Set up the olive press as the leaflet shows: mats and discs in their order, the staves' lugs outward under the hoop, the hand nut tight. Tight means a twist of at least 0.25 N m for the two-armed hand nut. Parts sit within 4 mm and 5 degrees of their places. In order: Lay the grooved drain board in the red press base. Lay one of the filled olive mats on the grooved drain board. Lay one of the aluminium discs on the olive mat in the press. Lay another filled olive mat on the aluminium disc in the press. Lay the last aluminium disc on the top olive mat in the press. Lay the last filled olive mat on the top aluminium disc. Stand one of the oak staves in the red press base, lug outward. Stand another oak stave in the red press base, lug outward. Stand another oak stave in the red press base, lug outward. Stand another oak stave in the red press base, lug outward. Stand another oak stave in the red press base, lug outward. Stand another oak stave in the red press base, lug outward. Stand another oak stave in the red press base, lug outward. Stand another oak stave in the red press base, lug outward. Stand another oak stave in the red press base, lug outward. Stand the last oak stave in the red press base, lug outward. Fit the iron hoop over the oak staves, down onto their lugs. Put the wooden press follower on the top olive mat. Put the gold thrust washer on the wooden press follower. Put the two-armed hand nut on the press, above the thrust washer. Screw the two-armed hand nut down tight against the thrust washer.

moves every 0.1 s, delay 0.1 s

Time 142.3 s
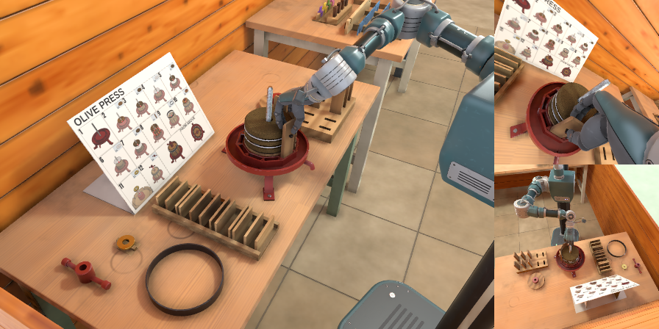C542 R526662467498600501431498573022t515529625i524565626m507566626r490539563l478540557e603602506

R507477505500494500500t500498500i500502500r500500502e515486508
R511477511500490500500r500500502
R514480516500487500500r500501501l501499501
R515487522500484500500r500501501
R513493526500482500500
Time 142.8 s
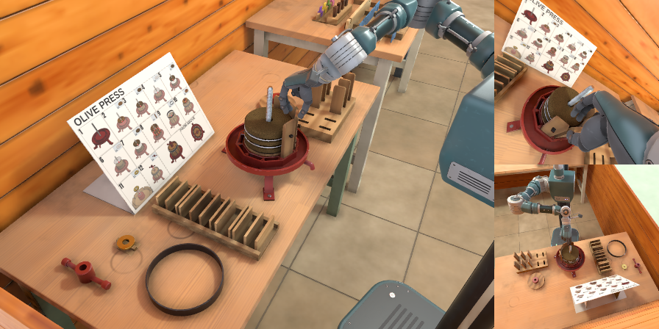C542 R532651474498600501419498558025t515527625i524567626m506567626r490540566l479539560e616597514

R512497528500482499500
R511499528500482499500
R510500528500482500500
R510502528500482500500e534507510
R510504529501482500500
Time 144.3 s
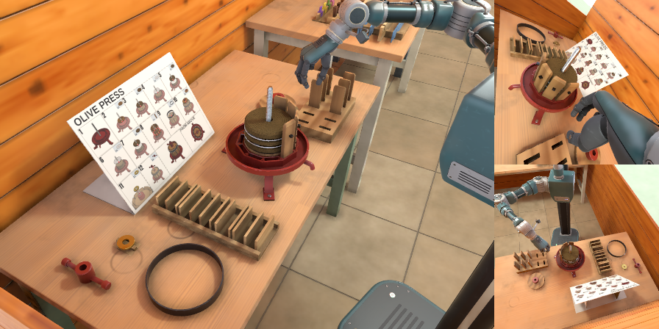C542 R548659519499600500407499464025t515527625i524567626m506567626r490540566l479539560e651614524

R508508527500482500500
R509508527501482500500e490508499
R509508527501482499500e484504499
R509508527500482499500
R509508527500481499500
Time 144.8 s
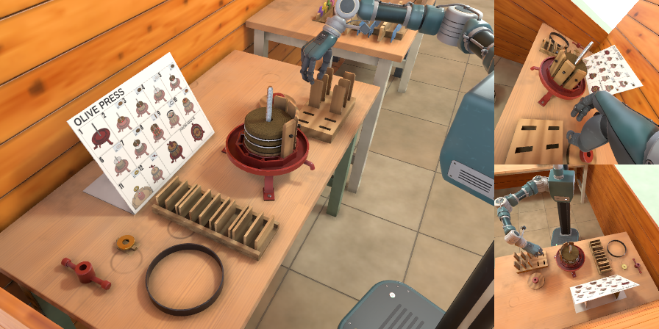C542 R553663533500600500421500439025t515527625i524567626m506567626r490540566l479539560e645619523

R510507528500481500500
R510508527501482500500
R509509524501484500500
R507509520501486499500
R505507514500490499500
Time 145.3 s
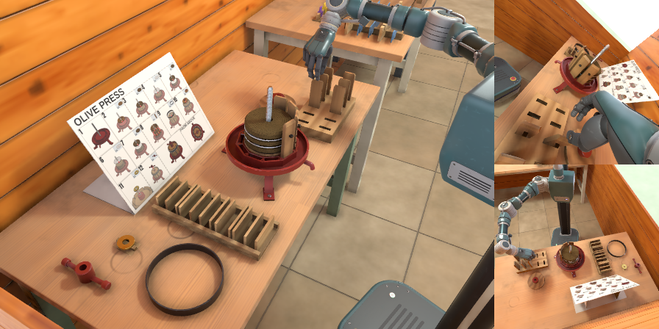C542 R558667547499600499444499417025t515527625i524567626m506567626r490540566l479539560e631620521

R503504508500493499500
R503502503
R501500499501499500500
R501499498
hold
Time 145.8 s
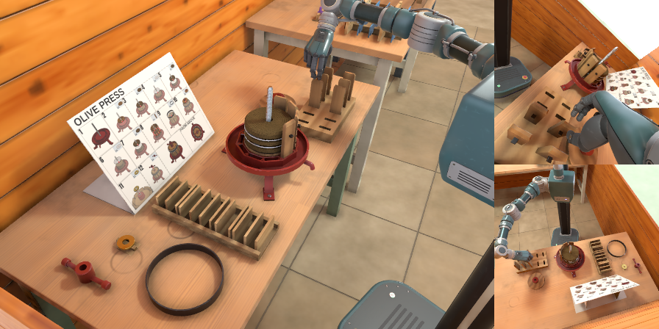C542 R559669551500600499451499413025t515527625i524567626m506567626r490540566l479539560e627620520

R500500498
R500502498
R500504498
R501509498
R501514498
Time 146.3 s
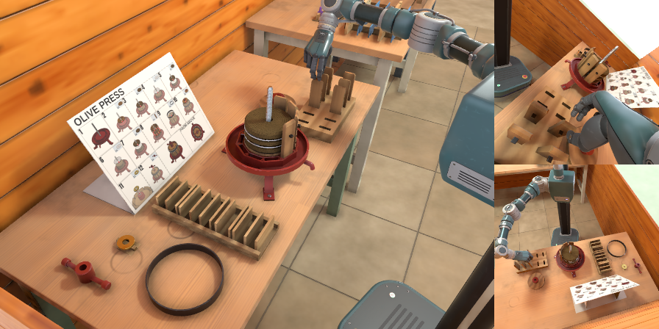C542 R559670551500600500451500413025t515527625i524567626m506567626r490540566l479539560e626621519

R501517498
R500517498
R500513498
R501508498
R501503498
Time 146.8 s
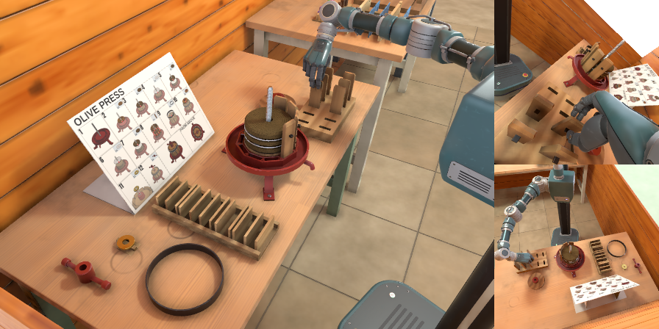C542 R559679551500600499451500413025t515527625i524567626m506567626r490540566l479539560e625625519

hold
hold
R500499497t500503500i500497500m500496500
Rt500506500i500495500m500494500
Ri500494500
Rt500505500i500494500m500494500
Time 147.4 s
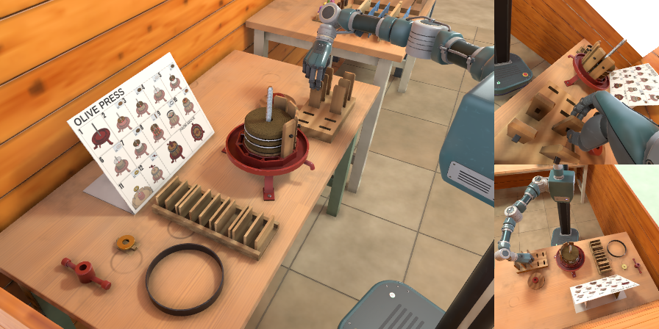C542 R559679551500600500451500413018t515530625i524564626m506563626r490540566l479539560e625625519

Rt500505500i500494500m500494500
Rt500505500i500494500m500494500
Rt500505500i500494500m500494499
Rt500502500i500497500m500498499
Rt501508498i499497499m500496498r500500499l500500499
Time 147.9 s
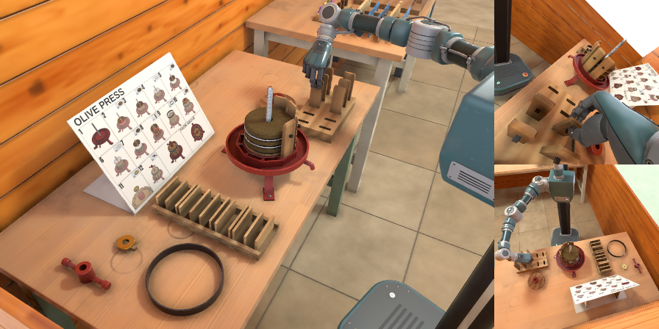C542 R559679551500600500451500413008t515534625i524557626m506557627r490540566l479539560e625625519

Rt501514495i498495497m500494496r500500497l500500498
Rt502517494i498493497m500492496l501500497
Rr500500497
Rr500500497l501501497
Rr500500497
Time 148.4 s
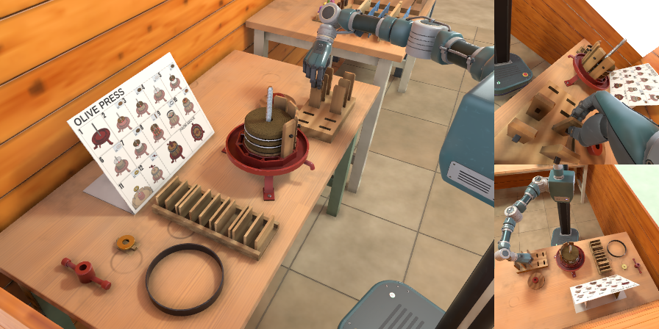C542 R559679551500600500451500413006t515535625i524557626m507557626r490540562l479539556e625625519

Rr500500497l500500498
R501498498r500500497l500500498
R501494498
R500488498r500501498l500501498
R499481495500502500500e505489502
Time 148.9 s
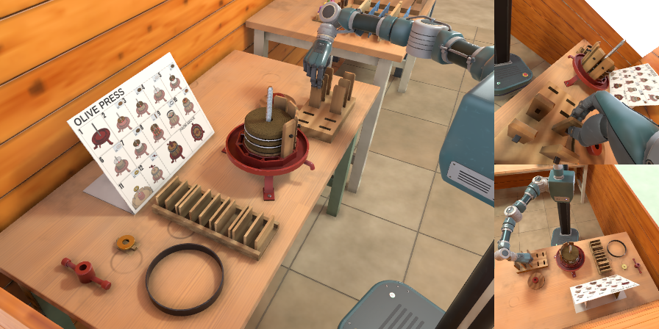C542 R559677551500600499451500413006t515535625i524557626m507557626r491540558l479540553e626625519

R499477491501505500500
R498478485501509500500r499501499l500501499
R496481480500512500500
R496487476500515500500
R495491474500517500500r500501499l500501499
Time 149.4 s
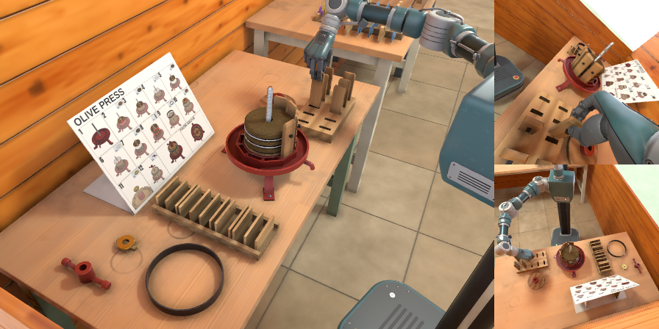C542 R557668544501600500437501422006t515536625i524557626m507557626r490541557l478541552e638620523

R496493472500517500500
R495493472500517501500
R495493472500517501500
R495493473500517500500e518494501
R495492473500517500500e514491501
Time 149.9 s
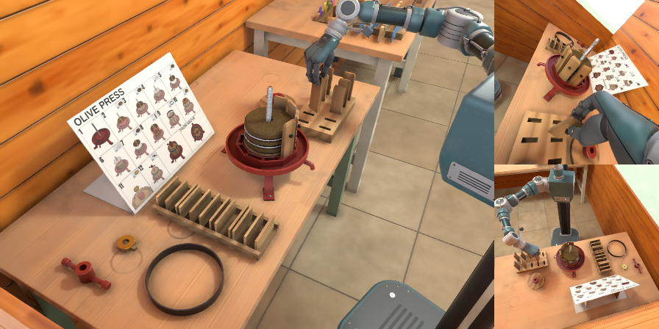C542 R555664530501600500416501445006t515536625i524557626m507557626r490542556l478542551e651619524

R494492473500517501500e512489501
R495493472500517501500e511491501
R495492472500517500500
R494492473499518500500
R494492473499518500500
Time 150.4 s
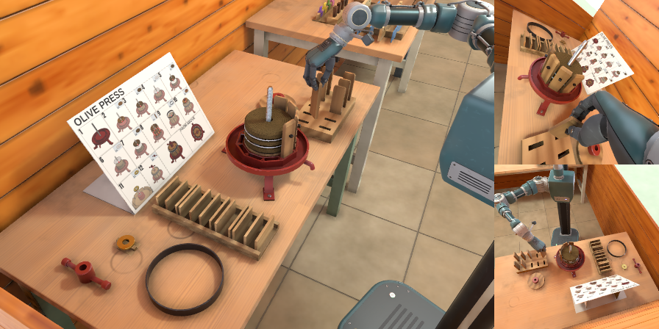C542 R551661516500600500403500474006t515536625i524557626m507557626r490542556l478542551e655613524

R494492473500517500500
R494492472500517500500
R495493472500517500500
R495493472500517500500
R495494472500517500500e485487498
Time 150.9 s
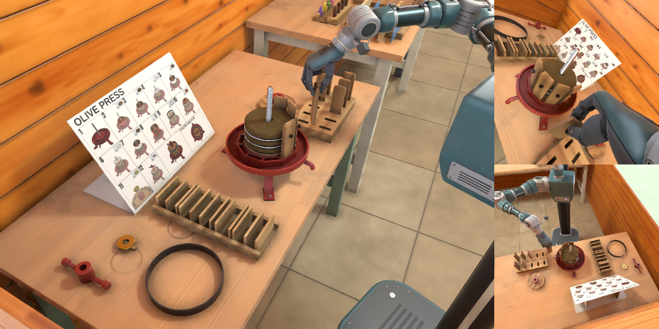C542 R548657501500600500400500507006t515536625i524557626m507557626r490542556l478542551e652608524

R495494472500517500500
R495494472500517500500
R495495472500518500500
R495495472500518500500
R495496472500517500500
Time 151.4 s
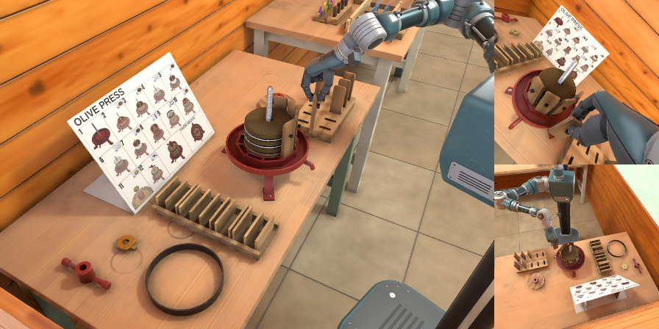C542 R546655489500600499406500535006t515536625i524557626m507557626r490542556l478542551e641602522

R494497472501517500500
R494497472501517500500
R492497472500517500500
R492497473500517500500e463490484
R490498474500517500500e463489482
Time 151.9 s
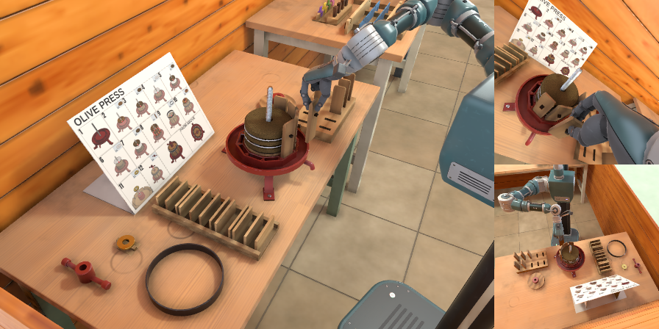C542 R542653475500600500421500562006t515536625i524557626m507557626r490542556l478542551e622598516

R489498474500517500500
R487498475500517499500
R486498476500517499500
R483498477500517500500
R481499479500517500500
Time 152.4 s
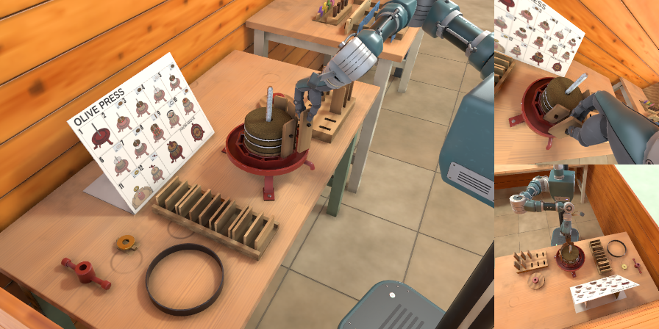C542 R534653463500600500444500583006t515536625i524557626m507557626r490542556l478542551e603596505

R480500482500517500500
R479501484501517500500e472494470
R477501487501517500500e474494469
R476501490500517500500e476500471
R478504494500516500500
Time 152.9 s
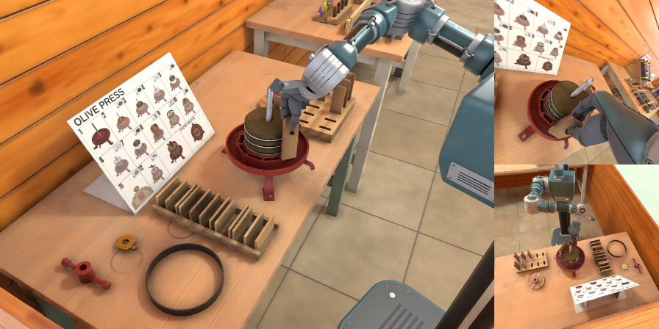C542 R523653456500600500473500596006t515536625i524557626m507557626r490542556l478542551e588595490

R481504497500513500500
R486503498500509500500
R492502499500506501500
R497501500
hold
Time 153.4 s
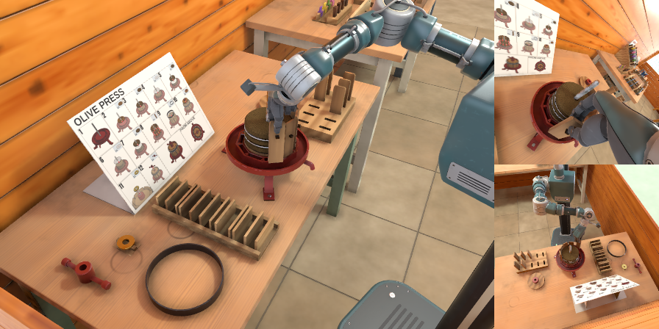C542 R516655456500600500488500599006t515536625i524557626m507557626r490542556l478542551e582597483

hold
Rt500515495i499493497m499493497r500501499
hold
hold
hold
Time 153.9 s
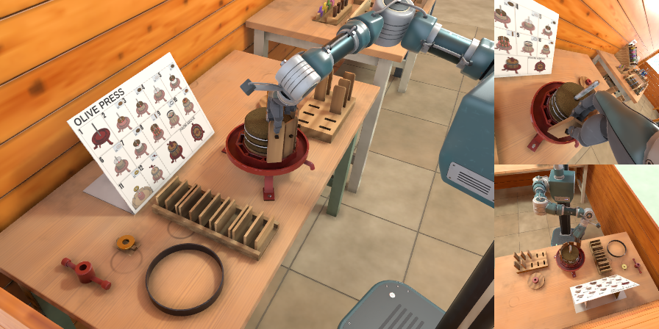C542 R516655456500600500488500599006t515536625i524557625m507557626r490543556l478542551e582597483

R501500500
hold
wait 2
R500500503
R500500507501501499500
R499502513
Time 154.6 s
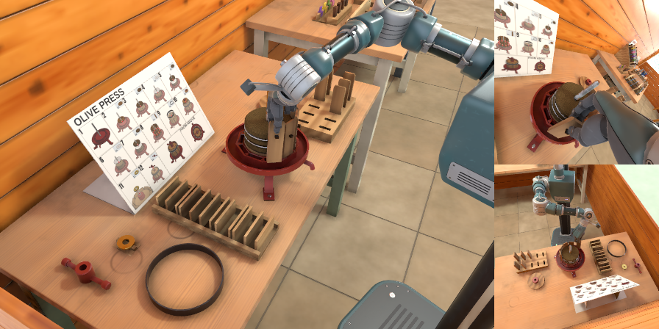C542 R516655457500600500488500599006t515536625i524557625m507557626r490543555l478542551e583598483

R498504515
R498506513
R499507508501500500500
R500508502
R501508499e498511501
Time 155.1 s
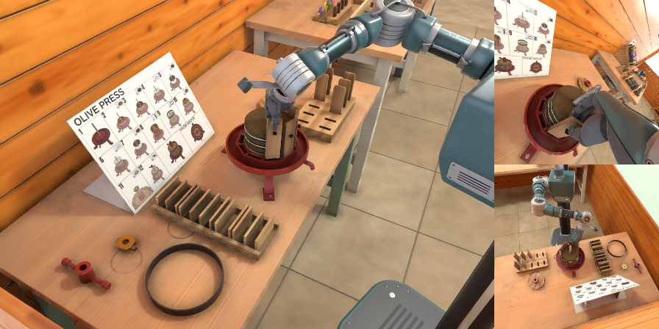C542 R515658463501600501489499599006t515536625i524557625m507557626r490543555l478542551e584599485

R501507498e499513502
R501505499t502515495i499494498e499513502
Re499508501
hold
R501500499
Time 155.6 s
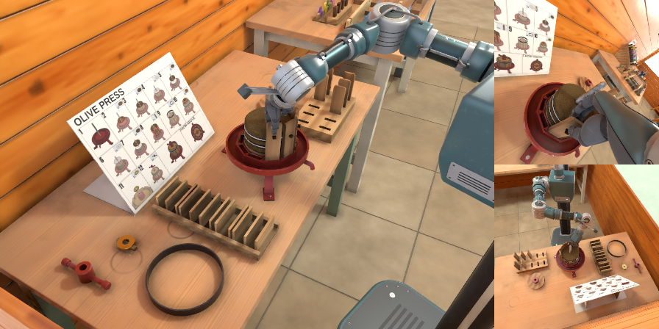C542 R515661463501600501489499599006t515536625i524557625m507557626r490543555l478542551e583604486

hold
hold
hold
R500502499
R500505499
R501507499
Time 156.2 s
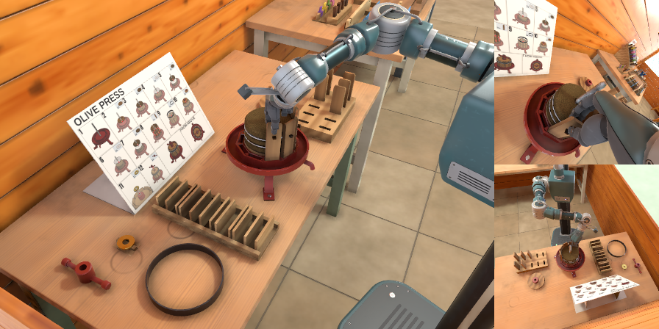C542 R515661463501600501489499599006t515536625i524557625m507557626r490543555l478542551e583605486

R501507499t501511496i499495498m499494497
Rt500504499i500498499m500498499
Rt500499500i500501500m500501500
Rt500499500i500502500m500502500
Rt500498500i500502500m500502500
